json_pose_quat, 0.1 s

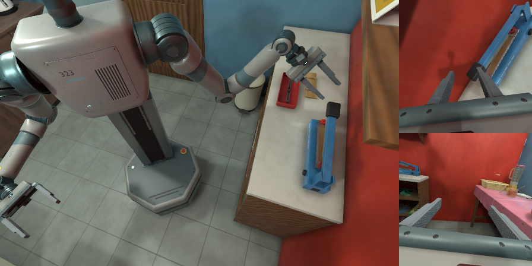R 323 -403 78, 74 67 -7, 67 -74 0, 128. L 273 792 267, 61 58 -54, 15 -76 -64, 60. Base. Camera 648 173 841, -53 12 -84, 31 95 -6
{"right": {"position": [0.323, -0.403, 0.078], "rotation": [0.245, -0.683, -0.264, -0.636], "gripper": 0.128}, "left": {"position": [0.273, 0.792, 0.267], "rotation": [0.346, -0.878, 0.043, -0.329], "gripper": 0.060}, "base": [0.000, 0.000, 0.000]}

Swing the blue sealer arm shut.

{"left": {"position": [0.237, 0.752, 0.280], "rotation": [0.345, -0.878, 0.044, -0.329]}}
